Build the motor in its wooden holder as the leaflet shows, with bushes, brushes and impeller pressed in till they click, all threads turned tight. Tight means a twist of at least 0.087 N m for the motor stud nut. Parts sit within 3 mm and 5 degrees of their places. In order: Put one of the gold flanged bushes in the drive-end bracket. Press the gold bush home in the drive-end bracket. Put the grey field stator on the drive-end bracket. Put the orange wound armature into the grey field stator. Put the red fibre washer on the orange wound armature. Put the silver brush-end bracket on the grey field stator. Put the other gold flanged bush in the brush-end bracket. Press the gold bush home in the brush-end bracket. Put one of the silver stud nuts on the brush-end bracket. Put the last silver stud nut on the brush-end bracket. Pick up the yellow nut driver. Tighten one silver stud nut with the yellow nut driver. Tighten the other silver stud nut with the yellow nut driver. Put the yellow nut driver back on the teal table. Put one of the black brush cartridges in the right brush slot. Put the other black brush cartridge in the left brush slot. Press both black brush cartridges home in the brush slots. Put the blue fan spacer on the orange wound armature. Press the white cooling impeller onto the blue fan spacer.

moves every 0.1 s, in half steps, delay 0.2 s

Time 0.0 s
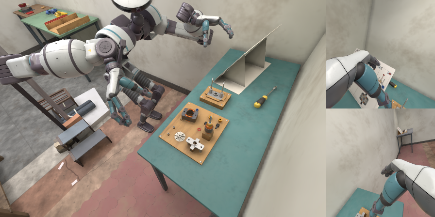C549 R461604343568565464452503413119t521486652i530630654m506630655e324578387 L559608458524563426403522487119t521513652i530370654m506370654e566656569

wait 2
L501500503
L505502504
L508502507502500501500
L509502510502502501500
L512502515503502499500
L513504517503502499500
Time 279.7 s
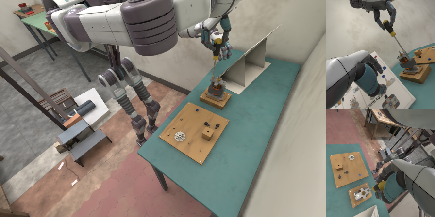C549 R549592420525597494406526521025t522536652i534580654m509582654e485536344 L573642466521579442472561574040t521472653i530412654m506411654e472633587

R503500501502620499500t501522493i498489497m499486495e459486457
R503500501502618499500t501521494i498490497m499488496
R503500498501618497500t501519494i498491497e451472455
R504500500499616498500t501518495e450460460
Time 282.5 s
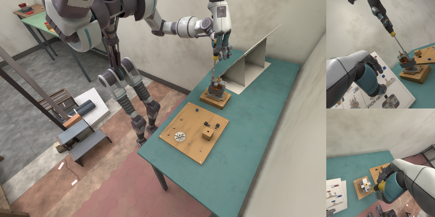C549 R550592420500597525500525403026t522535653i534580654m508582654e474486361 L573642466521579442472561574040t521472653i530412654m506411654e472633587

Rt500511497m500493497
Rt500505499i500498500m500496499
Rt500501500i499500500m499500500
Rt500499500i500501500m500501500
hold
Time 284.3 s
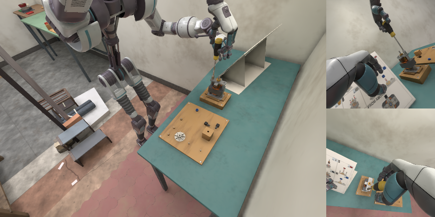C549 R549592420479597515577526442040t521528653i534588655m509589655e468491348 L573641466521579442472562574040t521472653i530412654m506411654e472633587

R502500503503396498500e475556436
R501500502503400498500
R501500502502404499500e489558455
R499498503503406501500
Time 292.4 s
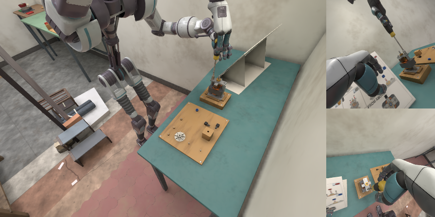C549 R550593421495597525517526405040t521528653i533588654m509588654e472485359 L574642466521579442472562574040t521472653i530412654m506411654e472633587

R503500501502384499500e466536425
R504502502503386498500
R502500503503392498500e471550429
R501498502503398498500
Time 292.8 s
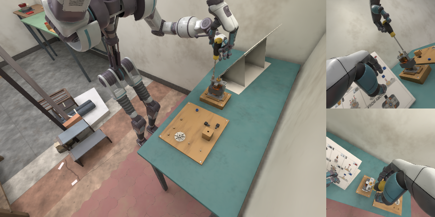C549 R549593420477597513580526446040t521528653i533588654m509588654e466492346 L573642466521579442472561574040t521472653i530412654m506411654e472634587

R501498502503402498500e484556447
R501502502502404499500
R501500502502406499500
R499500503503408501500e503576463
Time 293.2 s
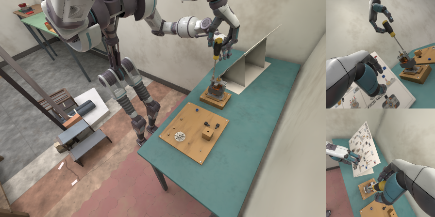C549 R549593420474596496596526513040t522528653i533588654m509588654e464503335 L573642466521579442472561574040t521472653i530412654m506411654e472633587

R499502503503410501500
R498500501503408501500
R498502501503406501500e526578493
R498500501501404502500
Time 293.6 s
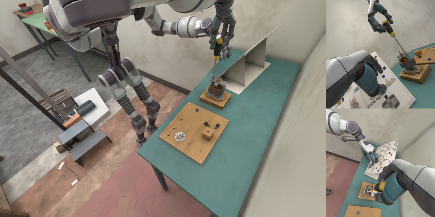C549 R550592420482597481569526568040t522528653i533588654m509588654e466518330 L573642466521579442472561574040t521472653i530412654m506411654e472633587

R498500501501398502500e538560516
R497500502501392502500
R498500501501386502500e547546535
R497502499498384501500
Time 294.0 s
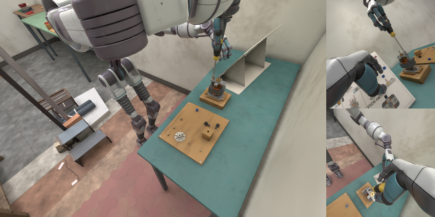C549 R550593420499597474509526596040t522528653i533588654m509588654e472532331 L573642466521579442472561574040t521472653i530412654m506411654e472633587

R497500499498382501500e550524547
R497500499498382501500e545514547
R499498498498382501500
R498498497497384502500e535500542
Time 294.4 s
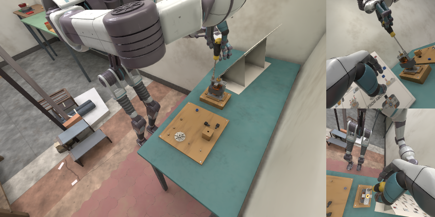C549 R550593420518597482436526572040t522528653i533588654m509588654e481538339 L573642466521579442472561574040t521472653i530412654m506411654e472633587

R498502497497384502500e529494536
R501498497497386499500t500501500
R501498497497420499500t500504500i500497500m500496500
R500500500496464500500t500505500i500493500
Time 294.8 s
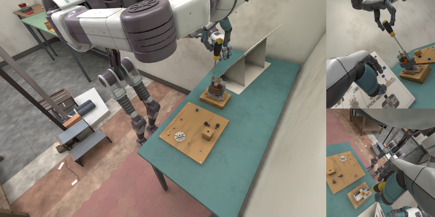C549 R550593420526596504404526493040t522528653i533588654m509588654e486539345 L574642466521579442472561574040t521472653i530412654m506411654e472633587

Ri500496500m500496500
R500500500t500504500i500496500m500496500
Rt500504500i500496500m500496500
R500500500500500500500m500496500
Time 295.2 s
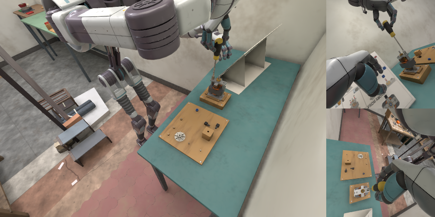C549 R550593420525597506406526477031t522533653i533583654m509584654e487539346 L573642466521579442472561574040t521472653i530412654m506411654e472633587

Rt500509498i500497499m500497499e497492499
R500500500500502500500t502523493i499491497m500492496
R500500500500538500500t503529490i498488496m500489495e492478495
R499502503500582500500t502524492i498489497m500489496
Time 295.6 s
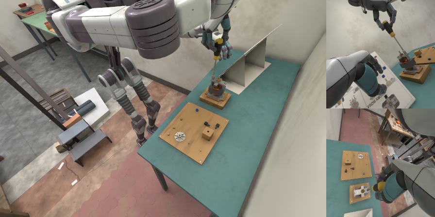C549 R550593420525597506406526478025t522536653i534581654m509581654e487537347 L573642466521579442472562574040t521472653i530412654m506411654e472633587

R501498502499610498500i498487497m499488496e481490477
R502500503500616500500e474494469
R504500502502618499500t502521493
R504500502502618499500t502520494i499489497m500489497e463490459
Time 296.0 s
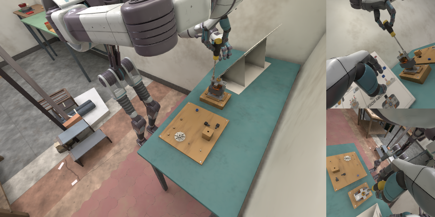C549 R550593420524597491408526531024t522537653i533581654m508582654e484535343 L573642466521579442472561574040t521472653i530412654m506411654e472633587

R503500501501618497500t502519495m500490497
R503500501499618498500t502518495i499490497m500491497e452468457
R504500500501618497500t501517495i499491497m500492497e449456459
R503500498501614497500t501515496i499493498m500493498
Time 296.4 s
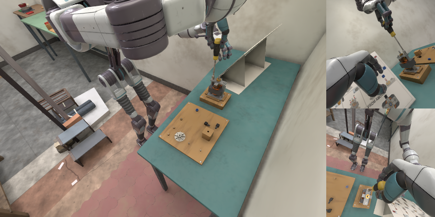C549 R550593420510596475460526588024t522536653i534581654m508581654e477531336 L573642466521579442472562574040t521472653i530412654m506411654e472633587

R503500498501608497500e452438475
R502500499501602497500
R502500499499598498500e465420500
R501500497500596500500e471418511
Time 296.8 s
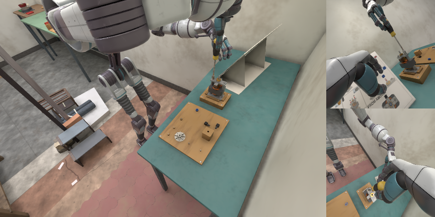C549 R550593420490596475534527590025t521536653i534581654m508581654e468519331 L573642466521579442472562574040t521472653i530412654m506411654e472633587

R501500497500592500500e477410524
R501500497499590498500
R499500498499590498500e489414544
R499500498498592501500
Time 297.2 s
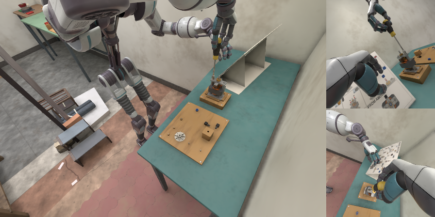C549 R550593420478597487582526550025t521536653i534581654m508581654e463503335 L573642466521579442472562574040t521472653i530412654m506411654e472633587

R498500497498594501500e501418563
R498500497498596501500t502514496m500494498
R498498497498602501500e513430579
R496500498497608502500e525458567
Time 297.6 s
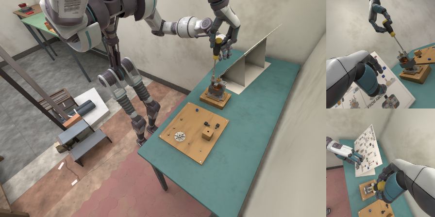C549 R550593420474597503596526490025t521536653i534581654m508581654e463487346 L573642466521579442472562574040t521472653i530412654m506411654e472633587

R496500498497614502500e534494545
R497500499498616501500t502515496m500493498e543522528
R496502498499618503500e546528528
R496498500498616504500
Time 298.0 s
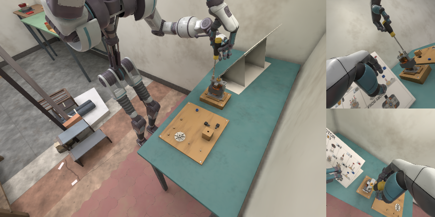C549 R550593420484597520563526426025t522536653i534581654m508581654e468484355 L573642466521579442472562574040t521472653i530412654m506411654e472633587

R497500502498588504500
R498498504498544501500
hold
R499500498501502502500
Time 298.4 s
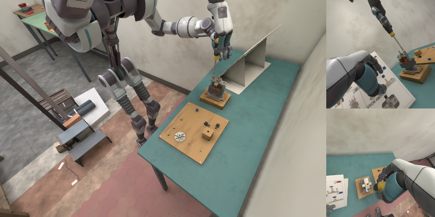C549 R550593420500597526501526403025t522536653i534581654m509581654e474485361 L574642466521579442472561574040t521472653i530412654m506411654e472633587

R500500500501500502500
Rt501510498i499495499m500496499
Rt500503500i500499500m500499500
Rt500499500i500501500m500501500
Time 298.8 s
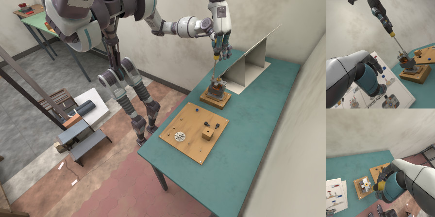C549 R550593420500597525499525403025t522536653i534581654m509581654e474486362 L573642466521579442472561574040t521472653i530412654m506411654e472633587

hold
R499500498t500499500i500501500m500502500
Ri500501500
Rt500497500i500504500m500504500
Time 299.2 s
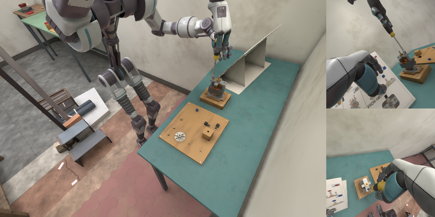C549 R550593420500597526499526403028t522534653i534582655m509582654e474486362 L573642466521579442472561574040t521472653i530412654m506411654e472633587

Rt500494500i500507500m500505500
Ri500505500
Rt500497500
hold
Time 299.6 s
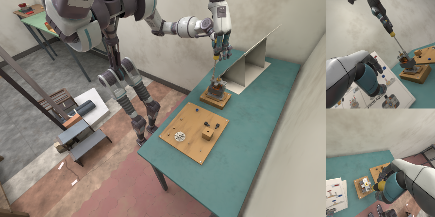C549 R550593420500597526499526403037t521530653i534587655m509586655e474486361 L573642466521579442472561574040t521472653i530412654m506411654e472633587

hold
R502500499500490500500
R503500501500450500500e488504477
R503500501500408500500
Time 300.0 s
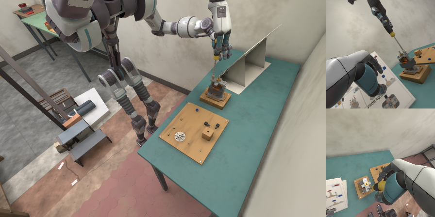C549 R550593420500597526500526403040t521528653i534588655m509588655e474486361 L573642466521579442472561574040t521472653i530412654m506411654e472633587

R503498501502386499500e466518437
R502502499502384499500
R503498501502384499500e466536429
R502500503502388499500
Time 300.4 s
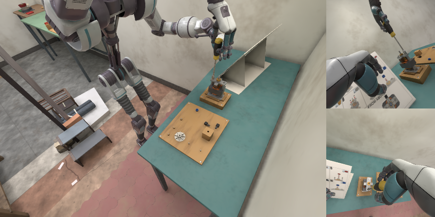C549 R550593420484597520556526421040t521528653i534589655m509588655e469489351 L573642466521579442472561574040t521472653i530412654m506411654e472633587

R502498503503394498500e473554432
R501502502504398500500e477560436
R501498502504402500500
R501496502503404498500e492564456
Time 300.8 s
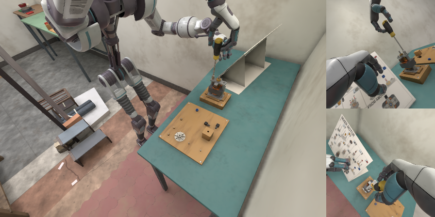C549 R550593420474597504595526483040t521528653i534589655m509588655e464500338 L573642466521579442472561574040t521472653i530412654m506411654e472633587

R499502503502406499500
R499500503502406499500
R499500503503406501500e515578479
R498500501503406501500
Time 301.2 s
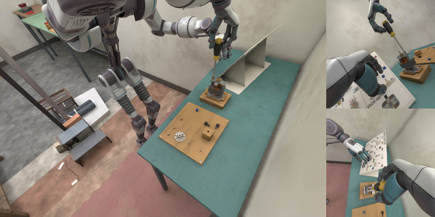C549 R550592420478597486585526546040t521528653i534589655m509588655e464513330 L573642466521579442472561574040t521472653i530412654m506411654e472633587

R498500501501404502500e528570499
R497500502501400502500
R497498502501396502500e540558520
R497502502501390502500
